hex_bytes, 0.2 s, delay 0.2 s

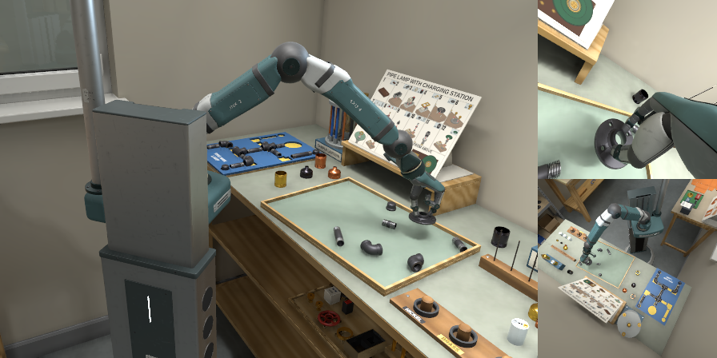R 461 655 1244, -1 100 -3, 100 2 6, 14, tips 16 24 124, 17 63 125, 6 45 63. Base. Camera 743, 1 41 91, 100 -3 0

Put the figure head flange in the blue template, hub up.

8038088077F37FC7F9FFF800800800800800800800800800800800800
